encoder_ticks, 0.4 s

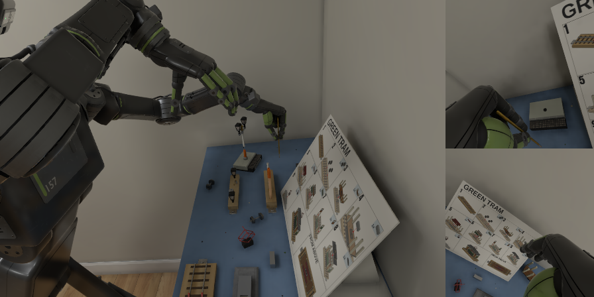R joints 117 10 -77 98 -99 102 -94, 424 49 422, 0 0 -100, 100 0 0, 96, tips 15 -12 123, 21 106 124, 4 106 125, -13 107 122, -28 104 102. L joints 36 53 -23 99 37 -78 50, 559 396 165, 12 -10 -99, -89 -46 -6, 0, tips 15 -40 124, 16 -54 126, 6 -44 69, -10 -41 60, -22 -40 55. Torso joints 461. Base. Camera 571 -480 635, -20 85 -49, 98 14 -14
3379,2157,1172,3158,926,3213,977,96,15,-12,123,21,106,124,4,106,125,-13,107,122,-28,104,102,2462,2655,1786,3176,2469,1157,2620,0,15,-40,124,16,-54,126,6,-44,69,-10,-41,60,-22,-40,55,461,0,0,2048

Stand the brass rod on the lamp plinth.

3380,2157,1172,3159,927,3213,979,96,15,-12,123,21,106,124,4,106,125,-13,107,122,-28,104,102,2599,2509,1719,2893,2377,1249,2549,0,16,-46,123,17,-48,124,6,-44,68,-10,-41,61,-21,-40,56,461,0,0,2048
